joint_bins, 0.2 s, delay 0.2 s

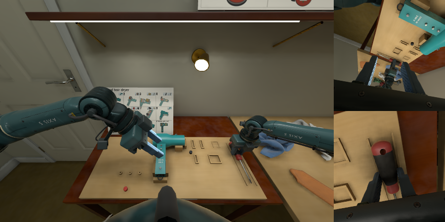R joints 79 63 -104 94 -97 66 33, 444 -368 757, 0 0 -100, -1 -100 0, 31. L joints 77 47 -71 131 -86 67 3, 327 29 982, 0 -60 -80, 98 15 -11, 48. Torso joints 350. Base. Head 0 38. Camera 116 0 1290, 79 0 -61, 0 -100 0

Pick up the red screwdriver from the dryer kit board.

134 135 138 136 133 141 122 2 127 128 128 128 127 128 128 111 129 128 128 128 128 128
